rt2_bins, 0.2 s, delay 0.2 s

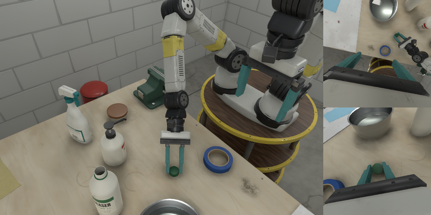R 635 79 22, 46 54 -71, 77 -64 0, 36. L 507 239 396, 0 0 -100, 0 -100 0, 110. Camera 989 445 791, -46 -58 -67, -79 62 1

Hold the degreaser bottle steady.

0 140 125 158 128 128 128 194 149 119 111 121 104 121 0
